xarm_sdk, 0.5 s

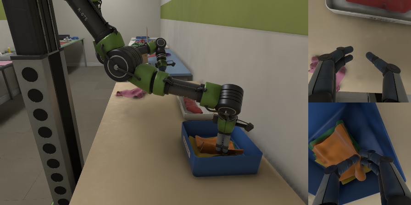R 633 -343 73, 0 0 -100, -47 -88 0, 0, tips 0 -10 143, 12 8 145, -12 7 145. L 470 272 131, 8 0 -100, 0 -100 0, 30, tips 0 24 146, 12 -23 147, -12 -23 147. Base. Camera 350 -926 524, 5 91 -40, 100 -5 0
right.set_servo_cartesian([633.2, -342.5, 72.6, 180.0, -0.3, -28.0])
right.set_gripper_position(3)
right.move_thumb(0.0, -10.1, 142.9)
right.move_index(11.5, 7.5, 144.6)
right.move_middle(-11.5, 7.4, 144.8)
left.set_servo_cartesian([469.8, 271.6, 131.2, 179.9, -4.8, 0.2])
left.set_gripper_position(202)
left.move_thumb(0.0, 23.8, 145.6)
left.move_index(11.5, -23.3, 146.8)
left.move_middle(-11.5, -23.1, 146.6)
base.move(0.0, 0.0, 0.0)

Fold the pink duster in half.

right.set_servo_cartesian([629.9, -348.8, 72.7, 180.0, -0.3, -28.0])
right.set_gripper_position(175)
right.move_thumb(0.0, -21.4, 145.3)
right.move_index(11.5, 21.8, 146.6)
right.move_middle(-11.5, 21.3, 147.0)
left.set_servo_cartesian([469.8, 271.8, 131.2, 179.9, -4.9, 0.2])
left.move_thumb(0.0, 23.7, 145.6)
left.move_index(11.5, -23.2, 146.8)
left.move_middle(-11.5, -24.0, 147.0)
